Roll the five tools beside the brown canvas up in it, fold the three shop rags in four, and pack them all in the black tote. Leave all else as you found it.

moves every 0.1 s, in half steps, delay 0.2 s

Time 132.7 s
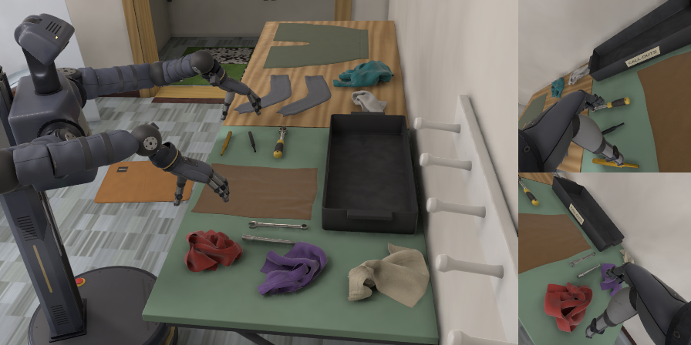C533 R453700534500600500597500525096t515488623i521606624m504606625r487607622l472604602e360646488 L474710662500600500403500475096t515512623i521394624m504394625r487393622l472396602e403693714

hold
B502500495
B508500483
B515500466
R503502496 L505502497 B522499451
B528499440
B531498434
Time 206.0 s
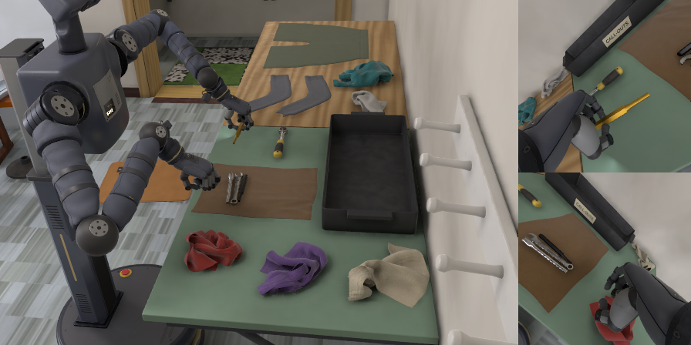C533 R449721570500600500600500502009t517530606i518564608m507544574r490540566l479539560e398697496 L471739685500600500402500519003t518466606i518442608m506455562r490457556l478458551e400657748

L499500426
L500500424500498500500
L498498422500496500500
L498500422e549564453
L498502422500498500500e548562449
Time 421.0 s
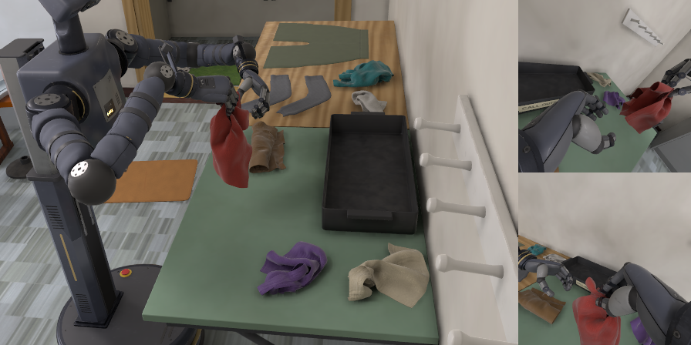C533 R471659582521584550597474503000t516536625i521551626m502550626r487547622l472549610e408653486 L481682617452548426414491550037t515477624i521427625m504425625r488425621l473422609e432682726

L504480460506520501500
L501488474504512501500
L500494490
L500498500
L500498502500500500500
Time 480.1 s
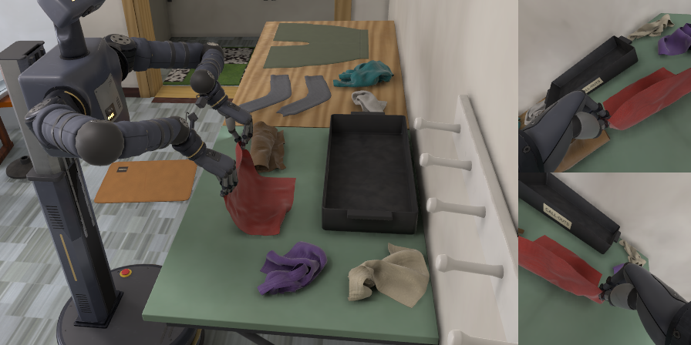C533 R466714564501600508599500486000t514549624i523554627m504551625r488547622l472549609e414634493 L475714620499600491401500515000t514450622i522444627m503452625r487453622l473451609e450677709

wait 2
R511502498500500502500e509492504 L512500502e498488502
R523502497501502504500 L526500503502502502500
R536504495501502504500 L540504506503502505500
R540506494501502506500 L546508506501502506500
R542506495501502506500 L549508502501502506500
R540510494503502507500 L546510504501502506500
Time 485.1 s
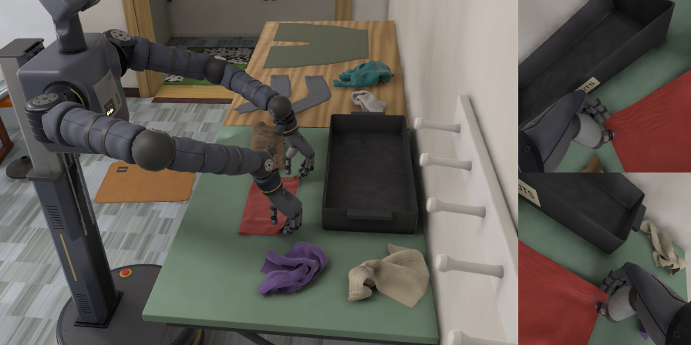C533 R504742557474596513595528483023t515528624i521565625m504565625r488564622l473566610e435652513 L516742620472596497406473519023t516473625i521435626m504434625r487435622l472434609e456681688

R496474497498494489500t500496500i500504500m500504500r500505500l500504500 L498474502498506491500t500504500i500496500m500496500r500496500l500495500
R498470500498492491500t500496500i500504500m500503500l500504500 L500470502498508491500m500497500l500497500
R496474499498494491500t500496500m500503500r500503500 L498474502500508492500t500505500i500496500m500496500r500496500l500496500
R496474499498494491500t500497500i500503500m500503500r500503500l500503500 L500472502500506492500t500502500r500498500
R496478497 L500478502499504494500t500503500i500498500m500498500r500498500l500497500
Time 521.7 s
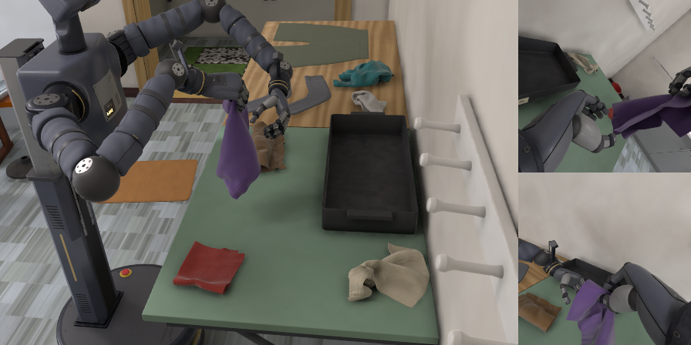C533 R479656580521583551596474503000t515543624i522553626m502549626r487547621l473549609e410652487 L492689604428529438431473567039t515480625i521426626m504427626r487425622l473424609e457631695

hold
L498500500
hold
hold
hold
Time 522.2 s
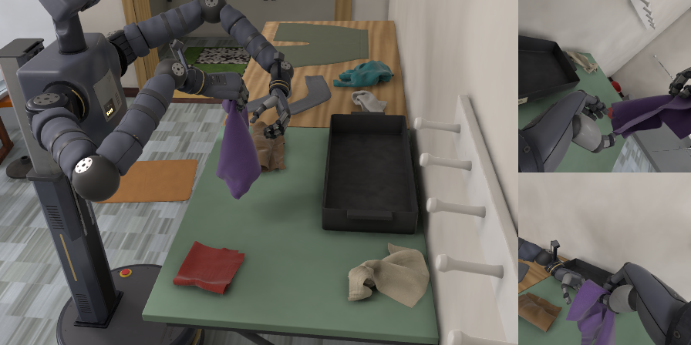C533 R479656580521583551596474503000t515543624i522553626m502549626r487547621l473549609e410652487 L492689604427529438431472567039t515480625i521426626m504427626r487425622l473424609e457631694

hold
hold
hold
hold
hold
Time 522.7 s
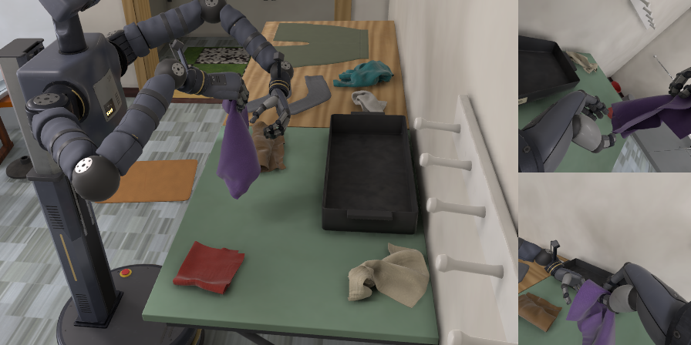C533 R479656580521583551596474503000t515543624i522553626m502549626r487547621l473549609e410652487 L492689604427529438431472567039t515480625i521426626m504427626r487425622l473424609e457631694

hold
hold
hold
hold
hold
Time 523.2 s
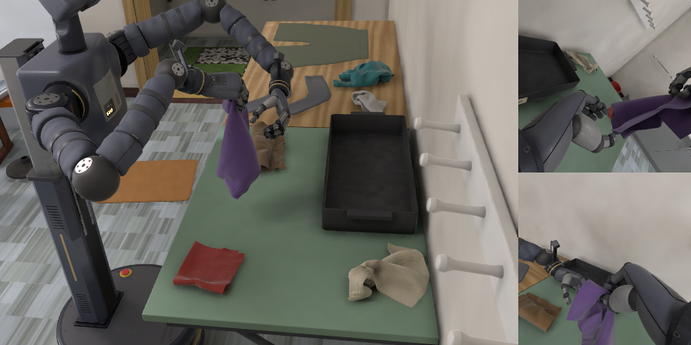C533 R479656580521583551596474503000t515543624i522553626m502549626r487547621l473549609e410652487 L492689604427529438431472567039t515480625i521426626m504427626r487425622l473424609e457631694

hold
L495502497t500499500i500501500m500501500r500502500l500501500
L487504493t500498500i500502500r500503500l500503500
L480506488498500500500t501493499i500505499m500502499
L475506484t500496500i500504500m500503500r500503500
L475508482t500491498i500505499m500503499l500502500
L477508483500500498500t500498500i500503500m500502500r500503500l500503500
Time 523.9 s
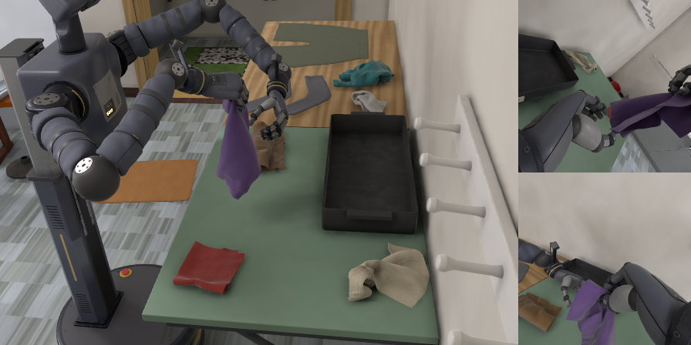C533 R479656580521583551596474503000t515543624i522553626m502549626r487547621l473549609e410652487 L490690602427529438431473567034t515477625i521429626m504428625r487428622l473426609e457631695

L479508483t500496499i500503499r500503500l500504500
L481508484t501488497i500507498m500504499r500504500l500504500
L484506486t500501500i501500500m500500501
L488504491t501491497i500505499m500503499
L493502496t499506502i500498501m500502500
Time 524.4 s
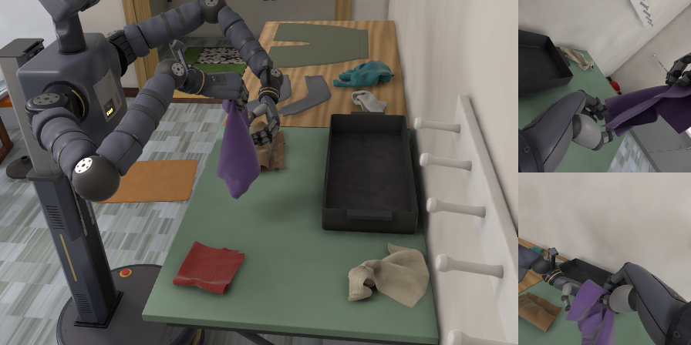C533 R479656580521583551596474503000t515543624i522553626m502549626r487547621l473549609e410652487 L483692597428530438431473567016t516466622i521437624m504433624r487433622l473431609e457631695

Lt500495499i500502500
Lt499507502i500497501m500501501
Li500498501
hold
L500500500
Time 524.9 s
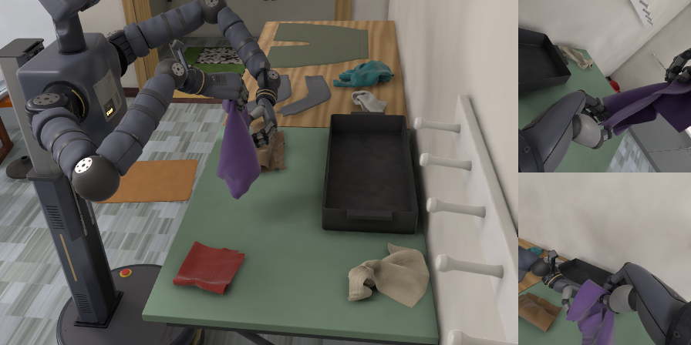C533 R479656580521583551596474503000t515543624i522553626m502549626r487547621l473549609e410652487 L482693596428530438431473567015t515466623i521437625m504435625r487434622l473432609e457631695

Lt500496501i500505500m500505500r500505500l500505500
hold
Lt500495500i500506500m500505500r500505500l500506500
Lt500494500i500505500m500505500r500505500l500506500
Lt500495500i500506500m500505500r500505500l500506500
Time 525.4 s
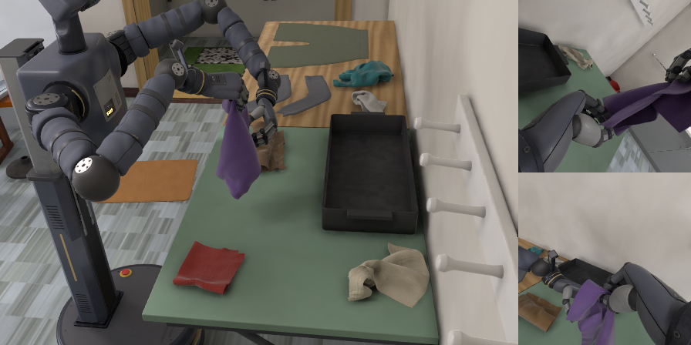C533 R479656580521583551596474503000t515543624i522553626m502549626r487547621l473549609e410652487 L482693596428530438431473567014t515468625i521439625m504439625r487439622l473436609e457631695

Lt500495500i500506500m500505500r500505500l500506500
Lt500494500i500506500m500505500r500505500l500506500
Lt500494500m500505500r500505500
Lt501491497i500506498m500503499r500508500l500506500
Lt503475489i499516493m500507496
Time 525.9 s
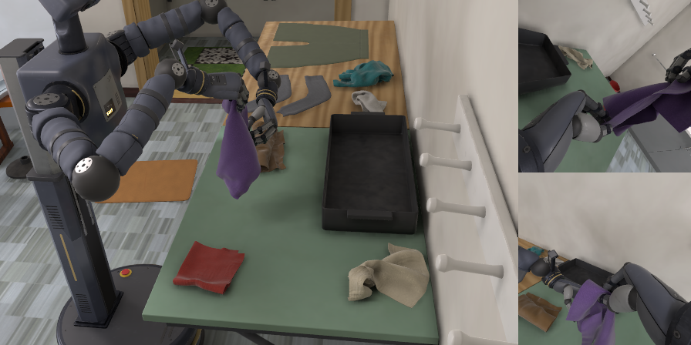C533 R479656580521583551596474503000t515543624i522553626m502549626r487547621l473549609e410652487 L482693596428530438431473567000t515461625i521446626m504447626r487447622l473446610e457631695

Lt505462480i497523489m501511494
Lt506461478i496524489m501511495
Lm501511494
hold
hold
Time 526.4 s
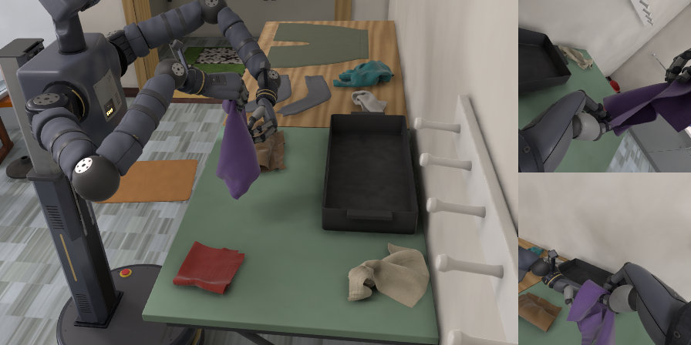C533 R479656580521583551596474503000t515543624i522553626m502549626r487547621l473549609e410652487 L482693596428530438431473567000t513457624i522448626m504449625r487453622l473451610e457631695

Lt508462479m502511495
hold
Lt508462478i497524488
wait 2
R498504491502500502500 L501492506499506494500
R498512481505500503500 L501480513499514487500
R496518472509500504500 L499470516498520481500
R494522468511500504500 L496464518497524475500
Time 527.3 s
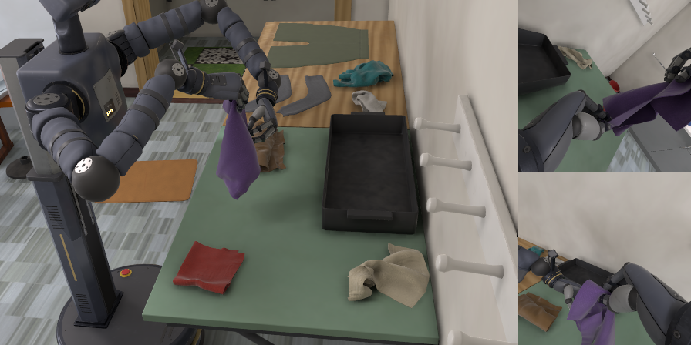C533 R478657579520583552597475502000t515543624i522553626m502549626r487547621l473549609e408653486 L482692597427532440432476570000t512457624i522448626m501449625r487453622l473451610e457630695

R496524469513500507500 L495460515497526475500
R496524471513500507500 L493460513497526475500
R497524475513498505500 L492460511497526475500e495488505
R497526477511498504500 L490460508497526475500
R498526481511500506500 L488462508497526475500
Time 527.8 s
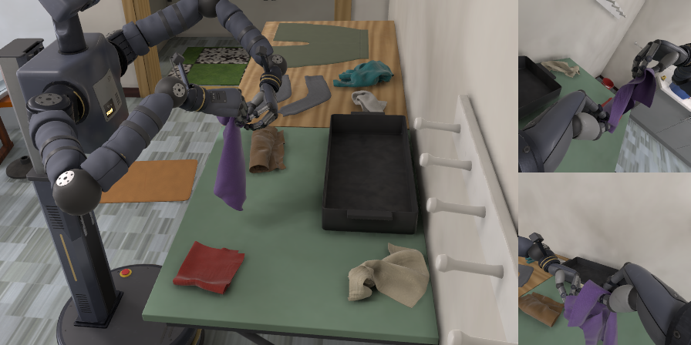C533 R477662572517578560598479500000t515543624i522553626m502549626r487547621l473549609e399657482 L481683602424546454444490582000t512456624i522449626m501449625r487453622l473451610e456626695

R499526485513500507500 L487462503497526475500
R500526490513500505500 L485460501495526476500
R499528494511500504500 L484460499492526478500
R499528496511500506500 L482462498490526478500
R498530498513502507500 L479462494490526479500
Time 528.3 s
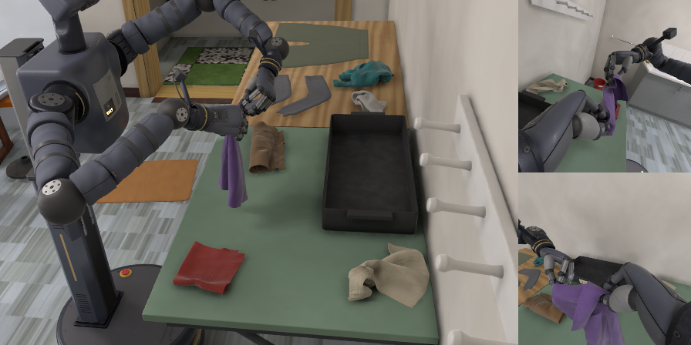C533 R477669568512571569599484499000t515543624i522552626m502549626r487547621l473549609e392660479 L478673604427562471465503594000t511456624i522449626m501449625r487453622l473451610e454621694

R498530498513502505500 L474462488488528481500
R496532497513500505500 L470460486488528481500
R495534497513500507500 L469458481488528481500m504512494
R495536497513502507500 L466458478487528483500t509464479i497525488
R496534497511502506500 L466460478487526483500
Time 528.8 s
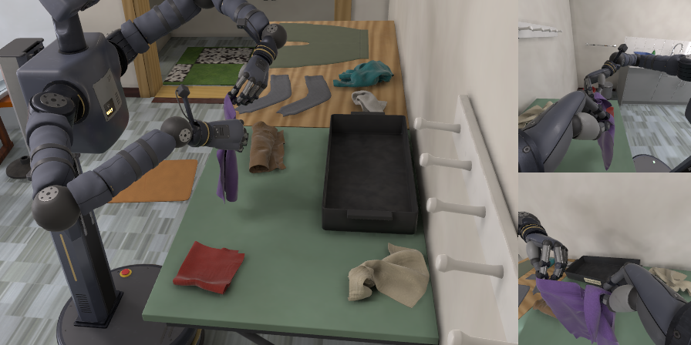C533 R476677569508561578599490497000t515543624i522552626m502549627r487547621l473549609e388664478 L472663601436575482493518598000t511455623i521448626m501448626r487453622l473451610e453617691

R496532497509502506500 L468462479489524485500
R498530498505502503500 L473468482490520490500
R498526498504502503500 L478474487493516492500
L485480495
L492486500498504502500
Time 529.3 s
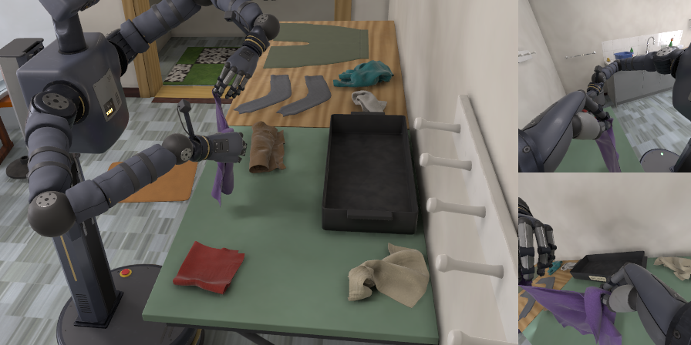C533 R474683570507553584600494496000t516543624i522552626m501549627r487547621l473549609e386667478 L465656595444582486515526595000t513455623i522447626m507447626r487453622l473451610e453614687

R504512493
L495488503
hold
R504514491t504535480i497478490m504488492r500501500l499501500 L494484501
R504518489t502520490i498488495m503495495r500505501l499505500 L491478502497504504500
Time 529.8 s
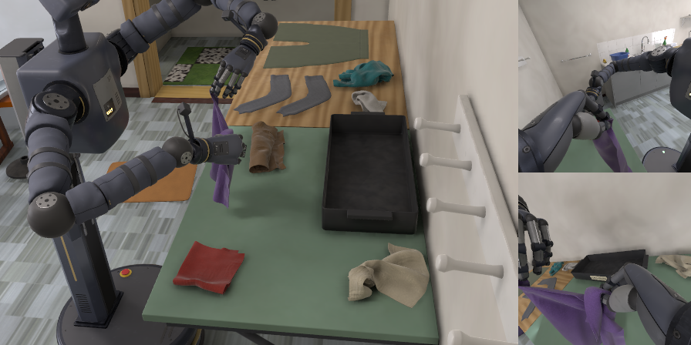C533 R474683570507552585600494496000t516543624i522552626m501550627r487547621l473549609e386667478 L464655594446583487520527594000t513455623i522447626m507447626r487453622l473451610e453614686

R505522485493502503500t500502498i499499498m503502497r500508500l499506500 L487474501495506503500
R506522479t499486500i499512500m502511498r500515500l500517501 L487472501495506503500
R506516473497502504500t496497499i498503498m501505498r500506500l500506500 L487474501497506504500
R500504471502500502500t497489500i499510499m501512500r500509500l501508499 L492482500498504502500
R499498467504500503500t499495500i500504500m501505500l501504499 L494490499498504502500
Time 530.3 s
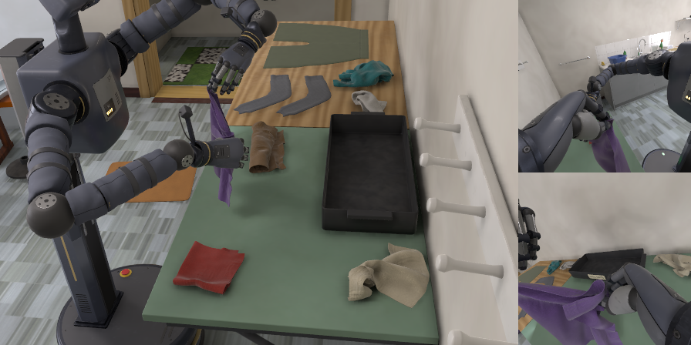C533 R475686568507553584600495495001t517539624i522555626m504554625r487555621l472558610e385667478 L462652594445583487522530593000t513455623i522448626m507447626r487453622l473451610e453613687

R498498461504500503500t500489500i500511500m500511500r500510500l500509500 L495492497498504500500
R497498456504500503500t501495500i500505500m500505500r500506500 L496494497498504500500
R495500458504500503500t501492500i500508500m500508500r500509500l500509500 L496494499498504500500
R496500460504500501500t500495500r500505500 L496496499
R498502463504500501500r500504500 L496496497498502500500
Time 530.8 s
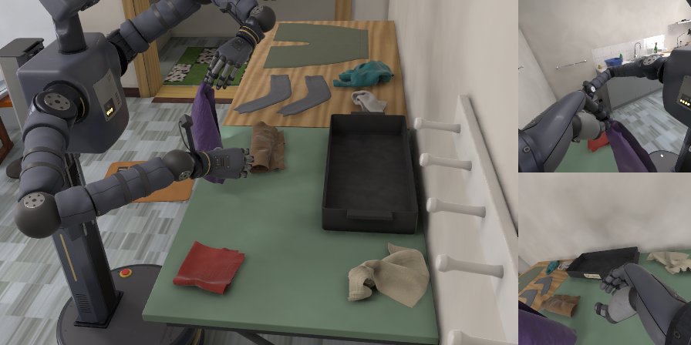C533 R475687558505551586600498495028t515526624i521568625m504569625r487568621l472569609e379665476 L461648594445582488526531591000t513455624i522448626m507446627r487453622l473451610e453613686

R498502463t500498500i500502500m500502500r500502500l500502500 L496496497
R495504464502500500500 L496496497500502498500
R495508464504500501500t500499500l500501500 L496494497
R495510464t500499500 L496494497
R497512465502500500500t500499500i500501500 L496496497
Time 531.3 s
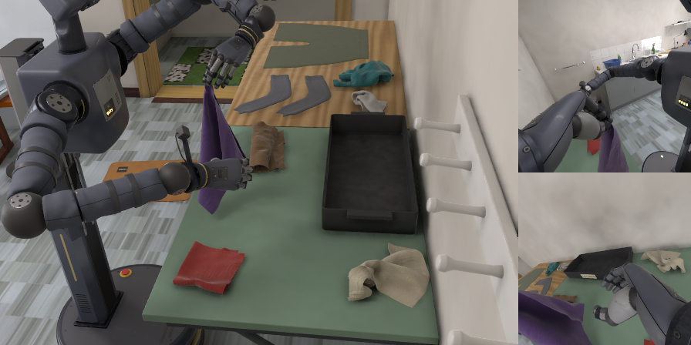C533 R474687548505549587600499495038t515520624i521574625m504574625r487574621l472576609e373664475 L460647594445583488528532591000t513455623i522448626m507446627r487453622l473451610e453612685

R497514465504500501500 L498496498498502500500
R495514464t500499500m500501500r500501500l500501500 L498496498
R495516464502500500500 L498496498
R495516466502500500500t500499500e492494498 L497498495
R496516469504500501500 L497498495500502498500
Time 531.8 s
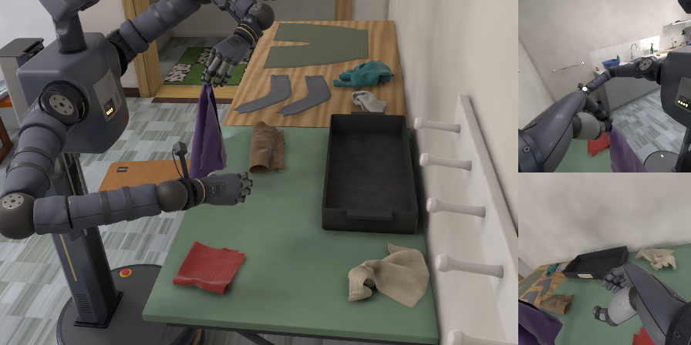C533 R473690538505546589600500495040t515519624i521575625m504574625r487575621l473577609e369664475 L459646593445583488529532590000t513455623i522448626m507446627r487453622l473451610e453612684

R498514473
R498512481
R497508487 L500500500
hold
hold
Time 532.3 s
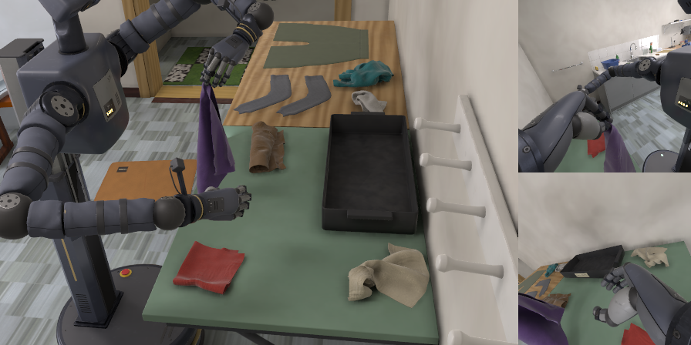C533 R472694530505544590600500495041t515519624i521575625m504575625r487575621l473577609e367664475 L459646592446583489530532590000t513455623i522448626m507446627r487453622l473451610e453612683

hold
hold
hold
hold
R500500500
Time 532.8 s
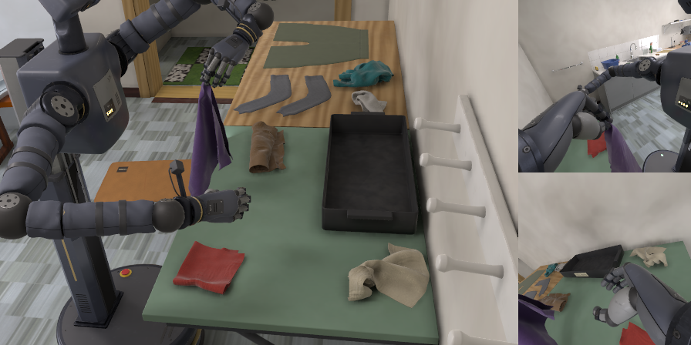C533 R472695529505544590600500495041t515519624i521575625m504575625r487575621l473577609e367664475 L459646592446583489530532590000t513455623i522448626m507446627r487453622l473451610e453612683

hold
hold
hold
hold
hold
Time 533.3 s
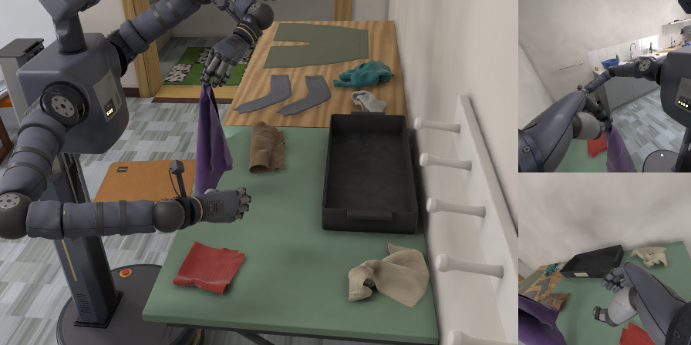C533 R472695529505544590600500495041t515519624i521575625m504575625r487575621l473577609e367664475 L459646592446583489530532590000t513455623i522448626m507446627r487453622l473451610e453612683

hold
hold
hold
hold
hold
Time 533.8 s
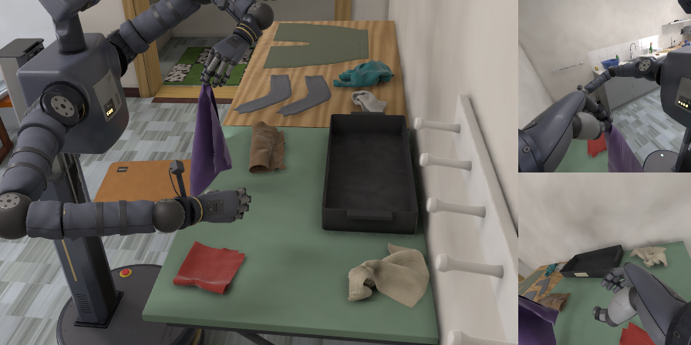C533 R472695529505544590600500495041t515519624i521575625m504575625r487575621l473577609e367664475 L459646592446583489530532590000t513455623i522448626m507446627r487453622l473451610e453612683

hold
hold
hold
hold
hold
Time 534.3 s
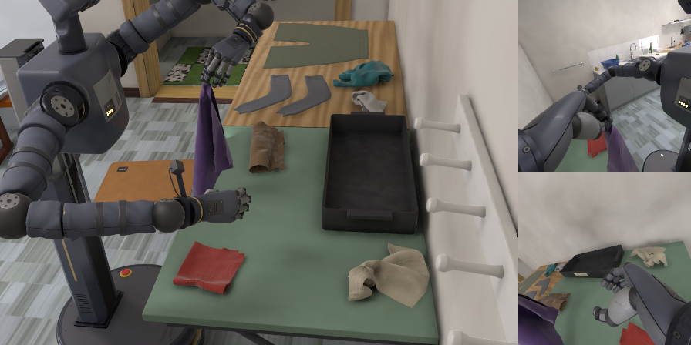C533 R472695529505544590600500495041t515519624i521575625m504575625r487575621l473577609e367664475 L459646592446583489530532590000t513455623i522448626m507446627r487453622l473451610e453612683

hold
hold
hold
hold
hold
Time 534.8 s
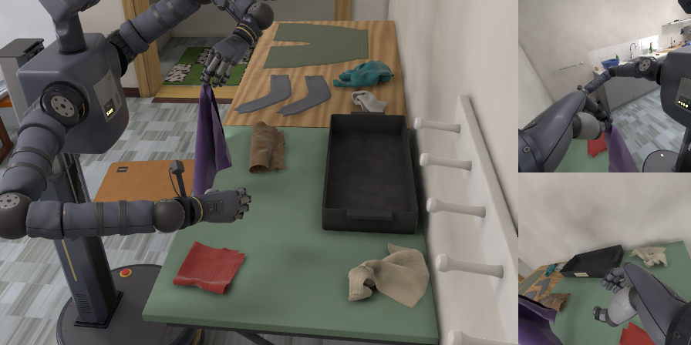C533 R472695529505544590600500495041t515519624i521575625m504575625r487575621l473577609e367664475 L459646592446583489530532590000t513455623i522448626m507446627r487453622l473451610e453612683

hold
hold
hold
hold
hold
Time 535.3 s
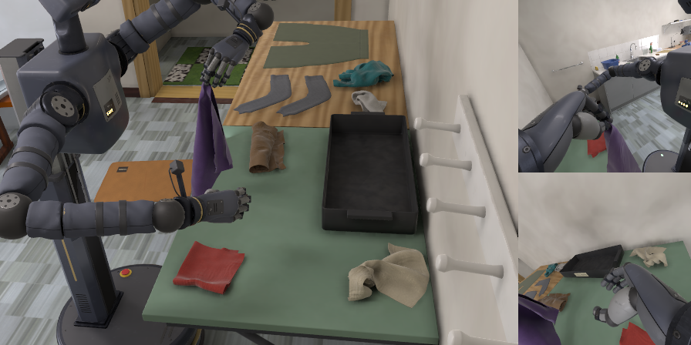C533 R472695529505544590600500495041t515519624i521575625m504575625r487575621l473577609e367664475 L459646592446583489530532590000t513455623i522448626m507446627r487453622l473451610e453612683

hold
hold
hold
hold
hold
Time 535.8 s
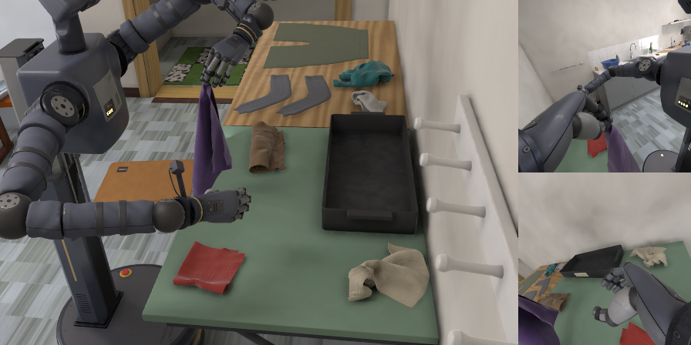C533 R472695529505544590600500495041t515519624i521575625m504575625r487575621l473577609e367664475 L459646592446583489530532590000t513455623i522448626m507446627r487453622l473451610e453612683

hold
hold
hold
hold
hold
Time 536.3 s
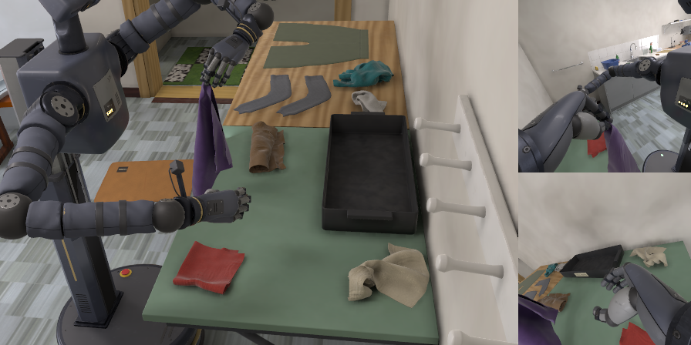C533 R472695529505544590600500495041t515519624i521575625m504575625r487575621l473577609e367664475 L459646592446583489530532590000t513455623i522448626m507446627r487453622l473451610e453612683

hold
hold
hold
hold
hold
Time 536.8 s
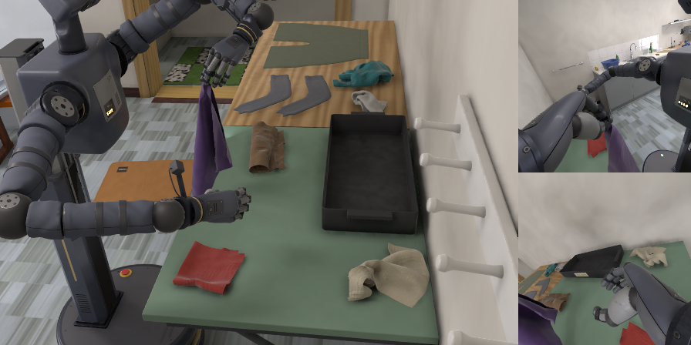C533 R472695529505544590600500495041t515519624i521575625m504575625r487575621l473577609e367664475 L459646592446583489530532590000t513455623i522448626m507446627r487453622l473451610e453612683

hold
hold
hold
hold
hold
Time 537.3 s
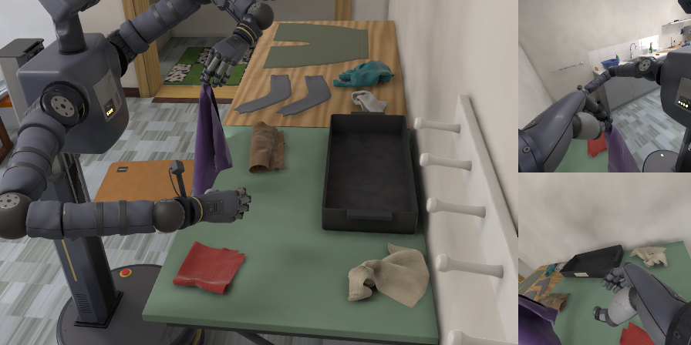C533 R472695529505544590600500495041t515519624i521575625m504575625r487575621l473577609e367664475 L459646592446583489530532590000t513455623i522448626m507446627r487453622l473451610e453612683

hold
hold
hold
hold
hold
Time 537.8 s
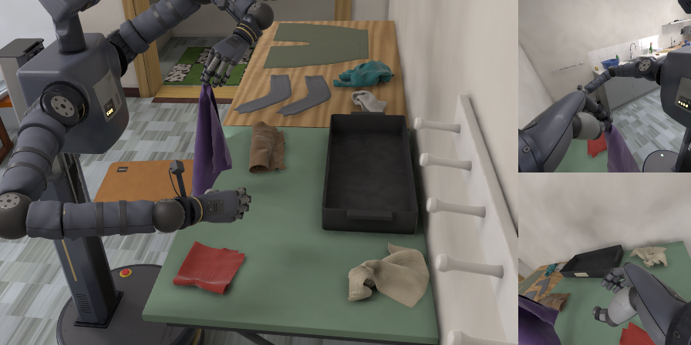C533 R472695529505544590600500495041t515519624i521575625m504575625r487575621l473577609e367664475 L459646592446583489530532590000t513455623i522448626m507446627r487453622l473451610e453612683

hold
hold
hold
hold
hold
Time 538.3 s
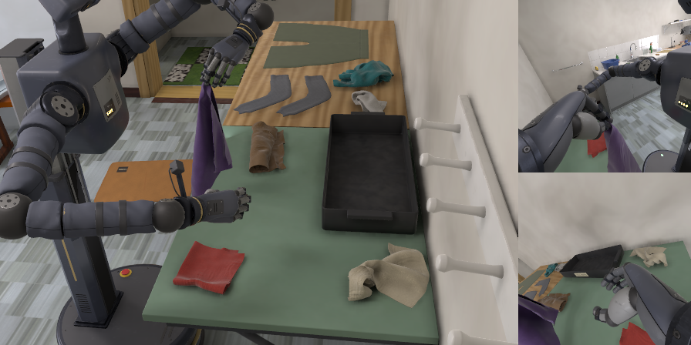C533 R472695529505544590600500495041t515519624i521575625m504575625r487575621l473577609e367664475 L459646592446583489530532590000t513455623i522448626m507446627r487453622l473451610e453612683

hold
hold
hold
hold
hold
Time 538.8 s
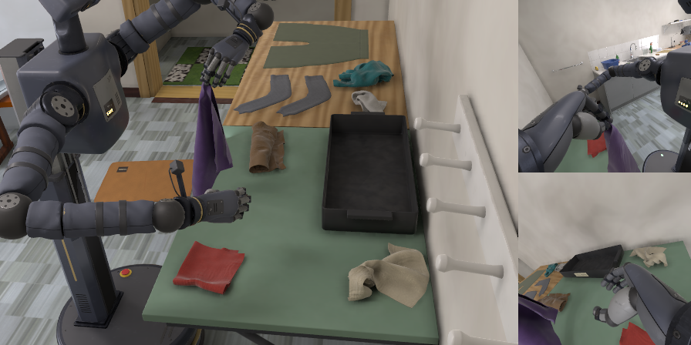C533 R472695529505544590600500495041t515519624i521575625m504575625r487575621l473577609e367664475 L459646592446583489530532590000t513455623i522448626m507446627r487453622l473451610e453612683

hold
hold
L500500500500498500500
L502500500500492500500
L506500501500484500500e490488516
L509498504500478500500
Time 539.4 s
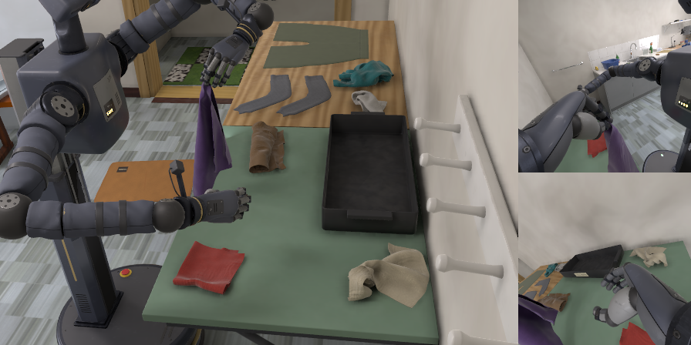C533 R472695529505544590600500495041t515519624i521575625m504575625r487575621l473577609e367664475 L459646592446583488529532590000t513455623i522448626m507446627r487453622l473451610e452612684

L511498504500472500500
L512500502502468500500
L512500502502468498500
L512500502500470498500
L512500502500470500500
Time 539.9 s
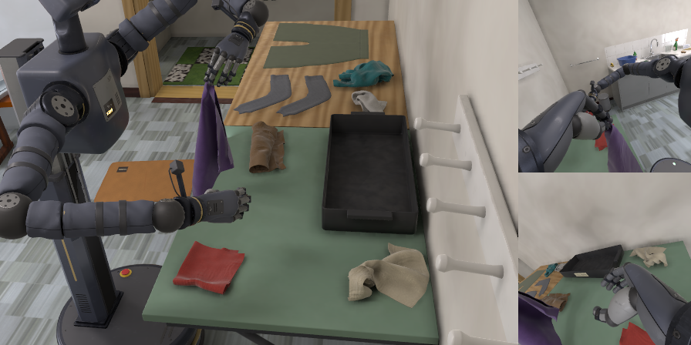C533 R472695530505544590600500495041t515519624i521575625m504575625r487575621l473577609e367664475 L462646592450583477507531595000t514455624i522448626m507447626r487453622l473451610e448608692

L511500504502468500500
L511498504502468500500
L512498502500470498500
L512500501500470498500
L512500502502470500500
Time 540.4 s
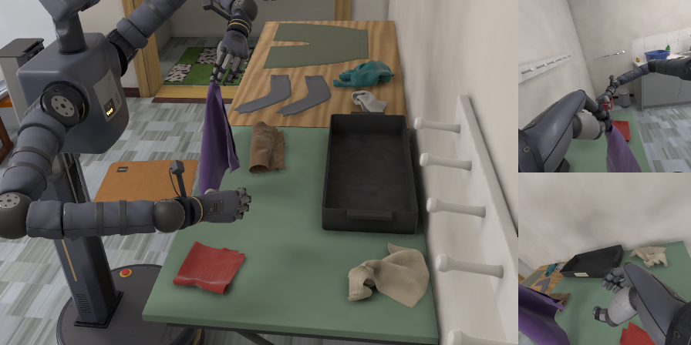C533 R472695530505544590600500495041t515519624i521575625m504575625r487575621l473577609e367664475 L466646592458584464479530593000t514455624i522448626m507447626r487453622l473451610e441603699

L510500502502468500500
L510500502502468500500
L510500502500470498500
L510500500502470498500
L510500500502470500500
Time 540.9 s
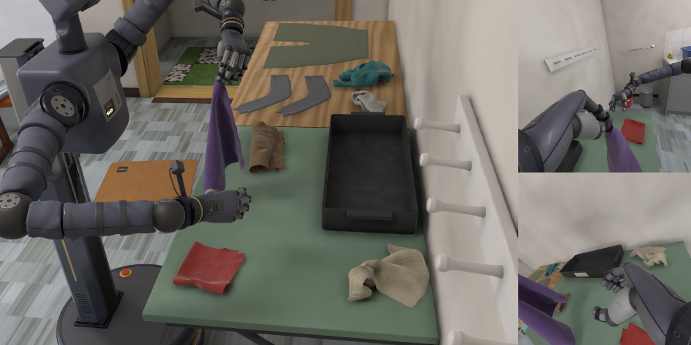C533 R472695529505544590600500495041t515519624i521575625m504575625r487575621l473577609e367664475 L469646592469584456456529585000t514455624i523448626m507448626r487453622l473451610e435598701

R500500500 L510500500502472500500
L508498502500474500500
L506500501500480500500
L506500501502484498500
hold
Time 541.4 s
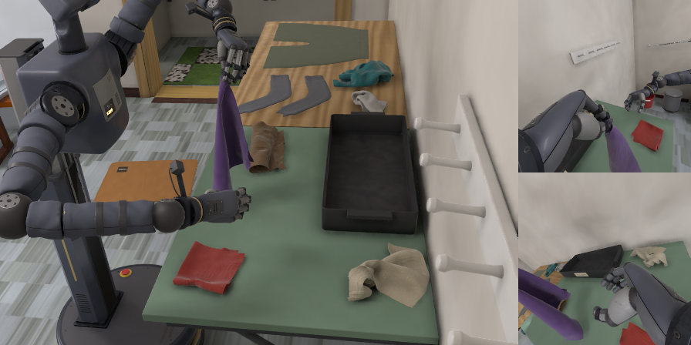C533 R472695529505544590600500495041t515519624i521575625m504575625r487575621l473577609e367664475 L472646592483584449434528569000t514455624i523448626m507448626r487453622l473451610e426588698

hold
L500500500500500500500
hold
hold
hold
